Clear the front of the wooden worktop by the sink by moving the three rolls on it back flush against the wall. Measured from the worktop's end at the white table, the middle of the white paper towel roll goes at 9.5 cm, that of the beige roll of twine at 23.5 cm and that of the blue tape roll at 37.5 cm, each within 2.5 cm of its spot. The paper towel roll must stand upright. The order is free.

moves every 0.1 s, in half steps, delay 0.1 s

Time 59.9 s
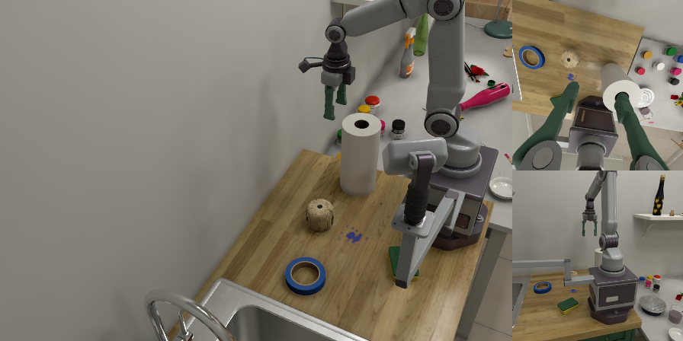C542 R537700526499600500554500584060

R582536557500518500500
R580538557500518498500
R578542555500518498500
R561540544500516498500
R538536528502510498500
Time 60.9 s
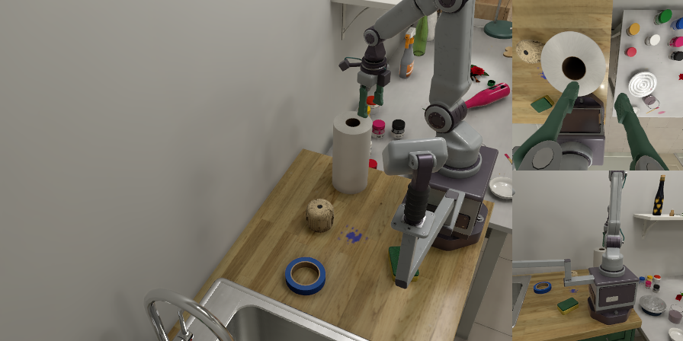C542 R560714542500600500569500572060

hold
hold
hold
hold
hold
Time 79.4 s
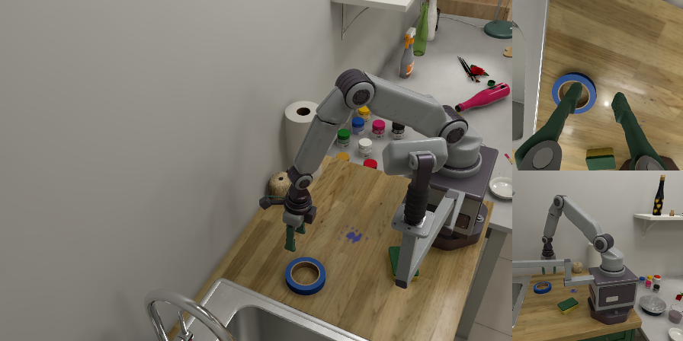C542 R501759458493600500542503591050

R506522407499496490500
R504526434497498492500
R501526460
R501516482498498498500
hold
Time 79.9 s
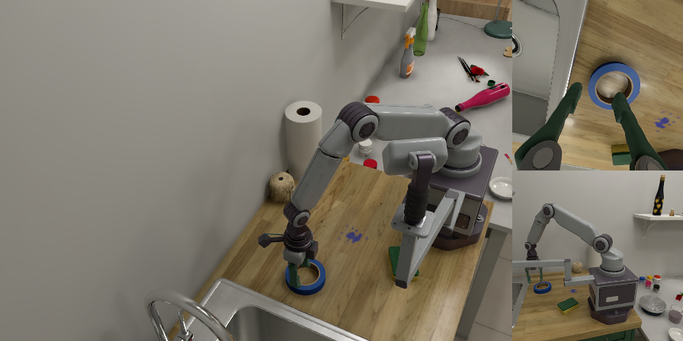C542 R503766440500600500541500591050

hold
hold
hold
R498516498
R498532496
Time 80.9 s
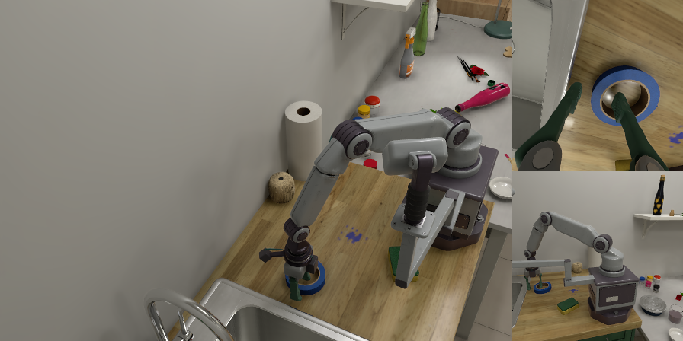C542 R502777439500600500540500592050

hold
R500500500
R500500500500500500460
R500500500500500500460
R500500500500500500460
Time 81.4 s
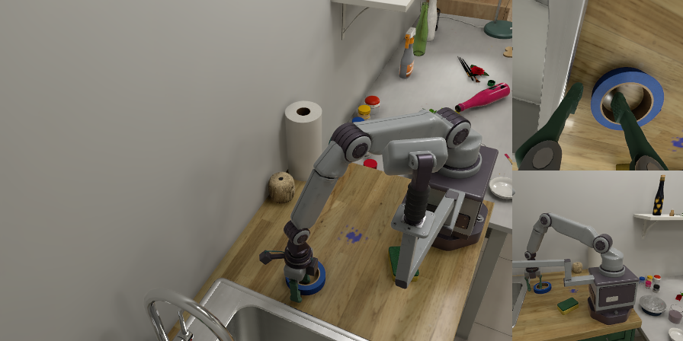C542 R502778439500600500540500592032

R500500500500500500468
hold
hold
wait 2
R497486508
R491472523500498500500
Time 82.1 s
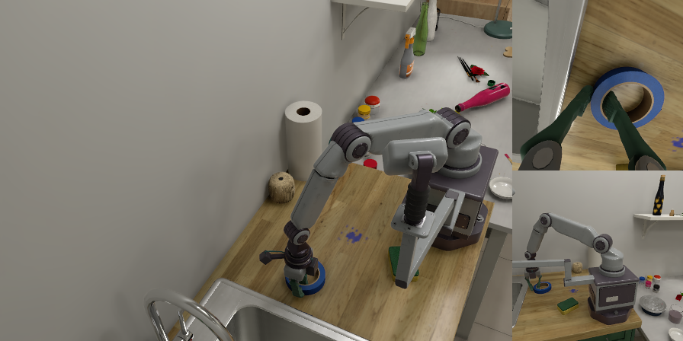C542 R502777439500600500540500592017

R483466547500492500500
R475468570500486500500
R470480586500484500500
R468492594502484500500
R466500594502482500500
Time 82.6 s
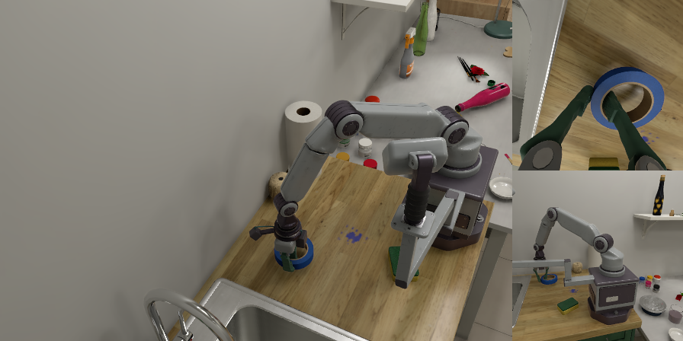C542 R495770459500600499529501596017

R462504591500482502500
R458512585500482502500
R453516573502484500500
R459518551502488500500
R470516528
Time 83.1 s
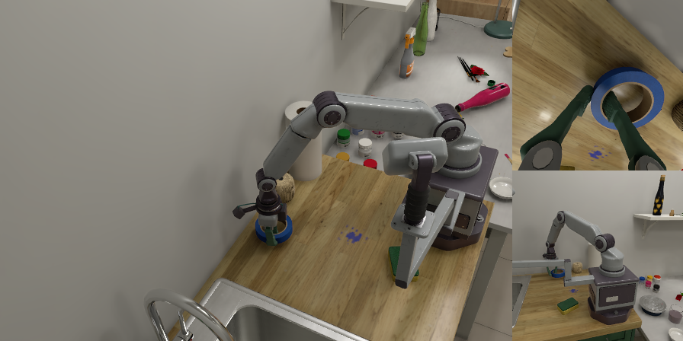C542 R484773480500600499514501599017

R485510513500498502500
hold
hold
hold
R494502502
R490506505
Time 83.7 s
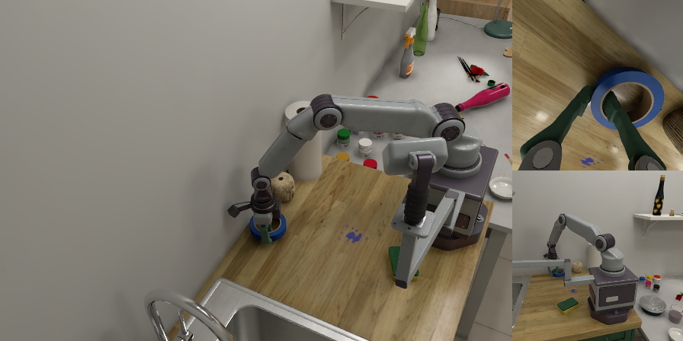C542 R482775482499600499513501599017

R488508507
R488508507
R488508507
R490508505502500500533
R494506502
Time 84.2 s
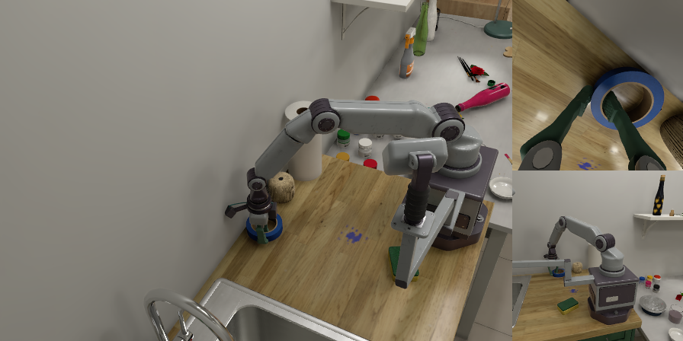C542 R478777483499600500513500599017

R498502500
hold
hold
hold
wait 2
R502482498
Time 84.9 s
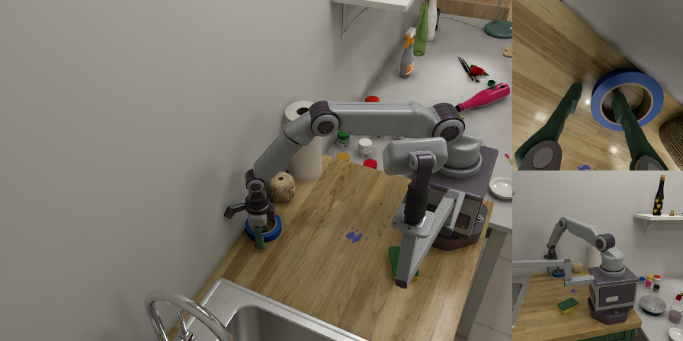C542 R478778484500600500513500599050

R508460495498500500540
R517438491500500500540
R531424484500500500540
R546424475500500500538
R554434470
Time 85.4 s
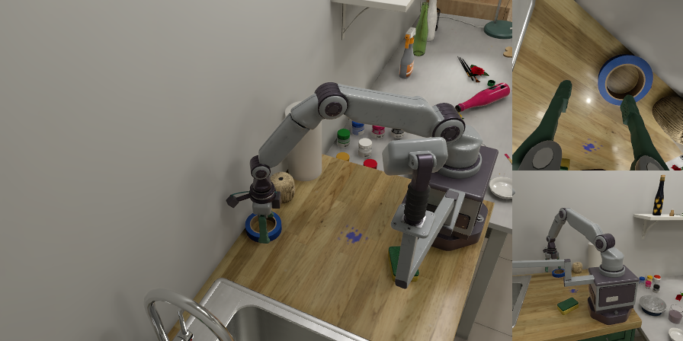C542 R485761480499600500513500599099

R548454473
R535472482
R517486489
hold
hold
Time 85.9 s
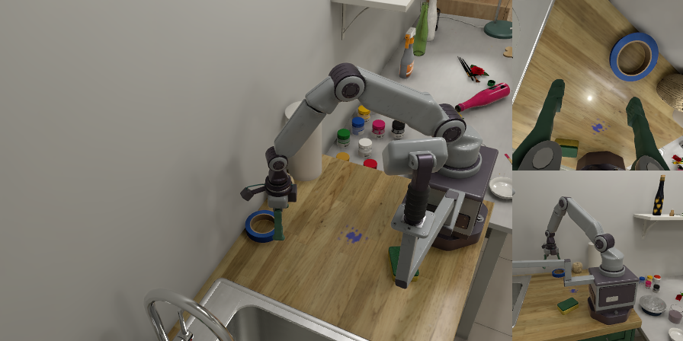C542 R492753475499600500513500599099

hold
hold
hold
hold
hold
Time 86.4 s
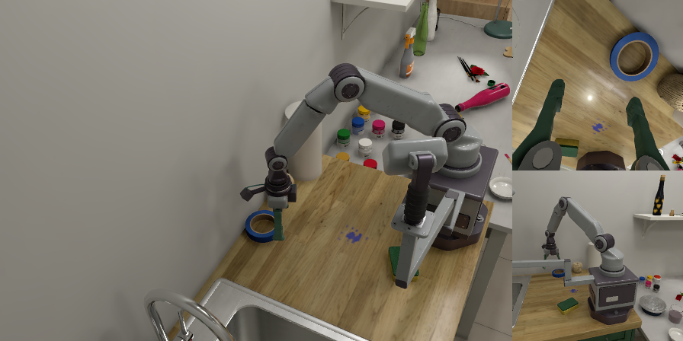C542 R492753475499600500513500599099

hold
hold
hold
hold
hold
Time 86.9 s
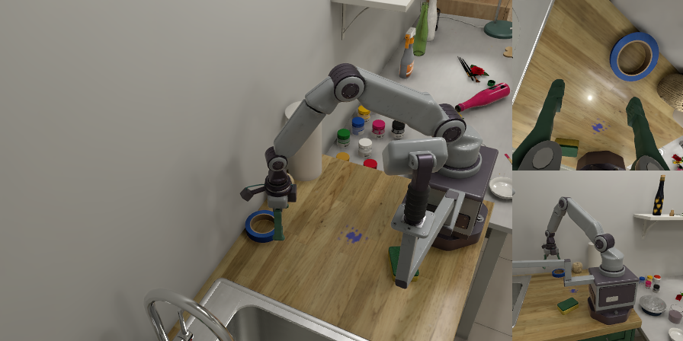C542 R492753475499600500513500599099

done
